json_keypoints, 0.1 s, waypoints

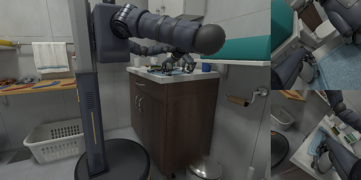R 365 -109 857, 1 10 -99, 1 99 10, 5, tips 18 32 105, 18 61 106, 7 43 73, -10 40 65, -21 39 58. L 535 -114 856, 0 11 -99, 2 99 11, 0, tips 18 -37 104, 19 -57 105, 6 -44 68, -9 -40 61, -21 -40 54. Base. Camera -173 -810 1000, 40 88 -26, 91 -42 -3
{"right": {"points": [364.1, -121.6, 976.1, 364.5, -121.5, 855.5, 364.8, -96.9, 858.0], "thumb": [17.7, 32.4, 105.3], "index": [18.2, 60.9, 106.2], "middle": [6.6, 43.3, 72.7], "ring": [-10.1, 40.1, 64.7], "little": [-21.4, 39.3, 58.2]}, "left": {"points": [534.2, -127.3, 975.0, 534.9, -104.4, 856.8, 534.4, -124.3, 854.7], "thumb": [18.4, -37.4, 103.7], "index": [19.2, -57.1, 104.7], "middle": [6.3, -43.5, 67.6], "ring": [-9.5, -40.4, 60.5], "little": [-21.0, -39.9, 54.4]}, "base": [0.0, 0.0, 0.000]}

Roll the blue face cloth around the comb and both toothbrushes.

{"right": {"points": [363.7, -119.7, 975.9, 364.0, -116.3, 855.5, 364.5, -96.5, 857.7], "thumb": [18.5, 37.5, 103.3], "index": [19.0, 55.7, 104.0], "middle": [6.0, 43.2, 70.5], "ring": [-9.7, 40.2, 62.5], "little": [-20.4, 40.3, 55.2]}, "left": {"points": [535.0, -125.2, 973.9, 534.6, -102.5, 855.7, 534.1, -122.5, 853.5], "thumb": [18.4, -41.5, 102.7], "index": [19.2, -53.1, 104.6], "middle": [6.3, -43.5, 64.6], "ring": [-9.5, -40.4, 57.5], "little": [-21.0, -40.9, 52.4]}, "base": [-0.1, 0.0, 0.000]}
